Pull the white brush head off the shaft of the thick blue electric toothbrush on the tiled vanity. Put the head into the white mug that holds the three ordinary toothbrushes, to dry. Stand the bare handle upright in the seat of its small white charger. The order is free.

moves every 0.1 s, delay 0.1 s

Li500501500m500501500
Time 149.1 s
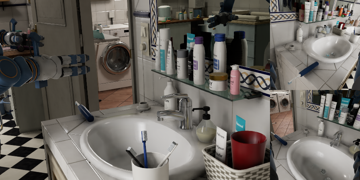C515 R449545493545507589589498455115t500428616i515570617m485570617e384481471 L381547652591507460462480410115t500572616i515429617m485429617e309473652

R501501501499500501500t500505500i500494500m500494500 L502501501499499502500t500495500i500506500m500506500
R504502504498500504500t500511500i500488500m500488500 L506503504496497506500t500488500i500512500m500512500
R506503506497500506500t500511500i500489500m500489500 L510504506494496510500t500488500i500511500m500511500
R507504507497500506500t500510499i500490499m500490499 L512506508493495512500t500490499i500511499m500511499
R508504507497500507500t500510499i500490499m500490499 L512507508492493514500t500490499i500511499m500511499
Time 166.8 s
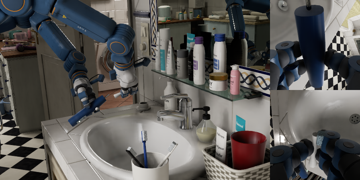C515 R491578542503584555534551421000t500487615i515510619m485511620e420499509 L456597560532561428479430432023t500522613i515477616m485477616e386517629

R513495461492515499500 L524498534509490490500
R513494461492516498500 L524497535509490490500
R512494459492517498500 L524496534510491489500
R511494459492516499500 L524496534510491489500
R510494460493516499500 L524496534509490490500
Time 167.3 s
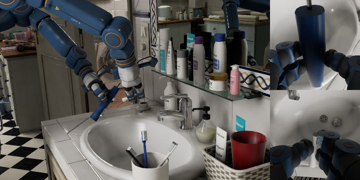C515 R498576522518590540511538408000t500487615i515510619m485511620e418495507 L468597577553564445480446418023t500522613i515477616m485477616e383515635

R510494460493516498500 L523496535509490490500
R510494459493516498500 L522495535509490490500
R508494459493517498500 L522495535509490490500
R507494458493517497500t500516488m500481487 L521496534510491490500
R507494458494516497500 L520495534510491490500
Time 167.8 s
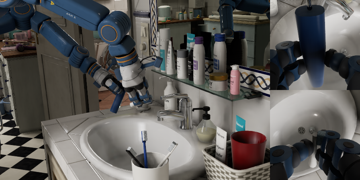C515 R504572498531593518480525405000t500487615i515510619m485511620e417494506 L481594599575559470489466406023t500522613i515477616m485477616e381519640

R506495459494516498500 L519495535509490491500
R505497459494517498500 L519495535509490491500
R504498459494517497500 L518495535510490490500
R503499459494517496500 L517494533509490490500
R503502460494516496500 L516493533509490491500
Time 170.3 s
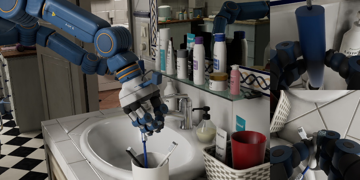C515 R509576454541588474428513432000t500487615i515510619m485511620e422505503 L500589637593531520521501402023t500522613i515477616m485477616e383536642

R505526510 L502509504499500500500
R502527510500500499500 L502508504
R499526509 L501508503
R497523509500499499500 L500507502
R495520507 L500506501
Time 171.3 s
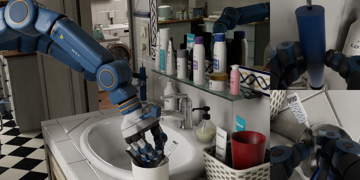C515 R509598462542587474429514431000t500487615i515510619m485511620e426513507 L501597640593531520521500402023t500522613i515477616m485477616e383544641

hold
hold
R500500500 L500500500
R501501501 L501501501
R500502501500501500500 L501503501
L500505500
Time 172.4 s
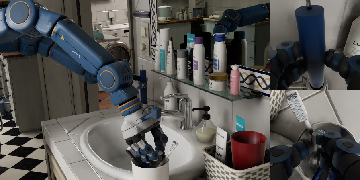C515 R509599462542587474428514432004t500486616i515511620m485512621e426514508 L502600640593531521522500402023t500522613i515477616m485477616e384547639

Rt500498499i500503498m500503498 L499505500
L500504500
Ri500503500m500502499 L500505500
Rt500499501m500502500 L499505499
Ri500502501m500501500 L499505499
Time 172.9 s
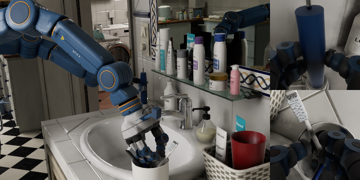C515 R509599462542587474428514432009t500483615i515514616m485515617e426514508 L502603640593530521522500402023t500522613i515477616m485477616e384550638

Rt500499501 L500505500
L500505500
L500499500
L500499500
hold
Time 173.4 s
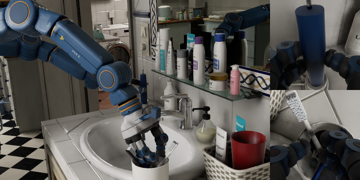C515 R509599462542587474428514432011t500482616i515516617m485516617e426514508 L502605640593530521522500402023t500522613i515477616m485477616e384552638

hold
hold
hold
R500493498 Lt500485491i499516491m500515492
R501486497 Lt500493497i500508497m500507497
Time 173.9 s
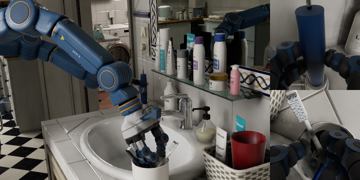C515 R509599462542587474428514432011t500482616i515516617m485516617e426514508 L502605640593530521522500402023t500522613i515477616m485477616e384551638

R502480496 Lt500501500i500501500m500501500
R502478495 Li500499500m500499500
R502475494 Lt500501500i500498500m500498500
R503471493t500497500i500503500m500503500 L498500500t500501500i500498500m500498500
R503469492t500492500i500508500m500508500 L490499498t500503500i500496500m500496500
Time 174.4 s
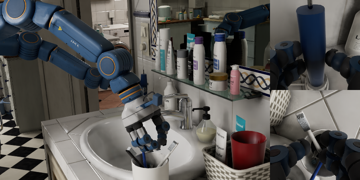C515 R510589460542587474428514432011t500482616i515516617m485516617e425510507 L502605640593530521522500402027t500525614i515475617m485476616e384551638

R503469492t500488500i500512500m500512500 L480497496t500511501i500491500m500490501
R501470493 L470495494t500511502
R499473495 L464493493i500493501
R498477496 L462491492
R498482497 L463489492m500497500
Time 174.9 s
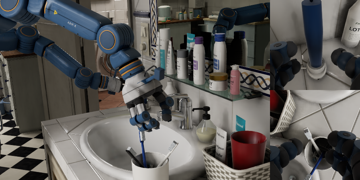C515 R511573456542587474428514432033t500471616i515527617m485527617e422504505 L490603637593530521522500402045t500535616i516467617m485467617e378544648

R499489498 L469490493
R499496499 L476491495t500501500
L487495497
L496498499
hold
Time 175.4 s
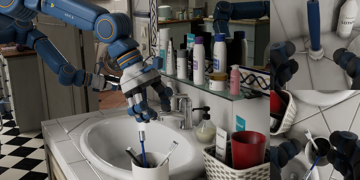C515 R511567455542587474428514432036t500470616i515528617m485529617e421502505 L475599634593530521522500402049t500537616i516465617m485464617e372536657

hold
hold
hold
hold
hold
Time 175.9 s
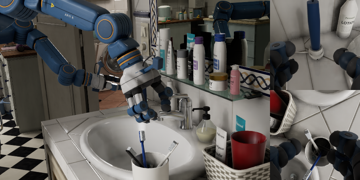C515 R511568455542587474428514432036t500470616i515528617m485529617e421502505 L475598634593530521522500402050t500537616i516465617m485464617e372536657

hold
hold
hold
hold
hold
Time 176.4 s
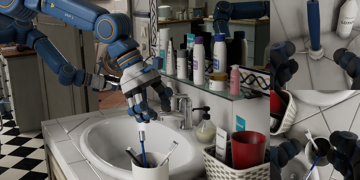C515 R511568455542587474428514432036t500470616i515528617m485529617e421502505 L475598634593530521522500402050t500537616i516465617m485464617e372536657

done
